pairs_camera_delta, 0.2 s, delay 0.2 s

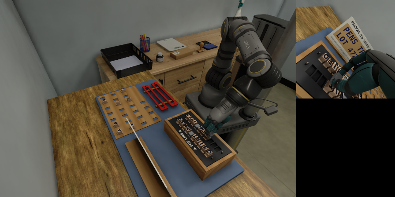R 196 100 528, -10 70 71, -89 25 -38, 0, tips 20 27 104, 18 52 105, 5 28 69. Base. Camera 550, -1 -76 -65

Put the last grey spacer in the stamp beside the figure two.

position x=+9 y=+19 z=+4 rotation rx=+0.7 ry=-0.7 rz=+0.9 grip=-1 thumb thumb_x=+0 thumb_y=+5 thumb_z=-1 index index_x=-1 index_y=-4 index_z=-2 middle middle_x=+0 middle_y=+0 middle_z=+0
